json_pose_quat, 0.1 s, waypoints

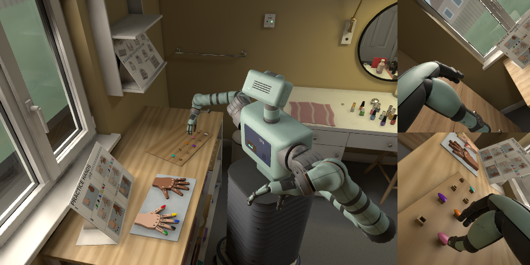R 127 -598 846, 4 3 -100, 86 51 5, 30, tips 13 18 105, 17 61 105, 3 61 105. L 354 362 1250, 38 -18 -91, -82 38 -42, 81, tips 13 10 103, 18 -89 104, 3 -90 105. Base. Camera 783 802 1930, -37 -73 -58, -88 47 -3
{"right": {"position": [0.127, -0.598, 0.846], "rotation": [0.010, 0.497, 0.868, 0.021], "gripper": 0.030, "thumb": [0.013, 0.018, 0.105], "index": [0.017, 0.061, 0.105], "middle": [0.003, 0.061, 0.105]}, "left": {"position": [0.354, 0.362, 1.250], "rotation": [0.117, -0.525, 0.824, -0.181], "gripper": 0.081, "thumb": [0.013, 0.010, 0.103], "index": [0.018, -0.089, 0.104], "middle": [0.003, -0.090, 0.105]}, "base": [0.000, 0.000, 0.000]}

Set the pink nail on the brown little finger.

{"right": {"position": [0.123, -0.602, 0.846], "rotation": [0.010, 0.500, 0.866, 0.018], "index": [0.017, 0.060, 0.105]}, "left": {"position": [0.355, 0.363, 1.250], "rotation": [0.116, -0.525, 0.824, -0.180]}}
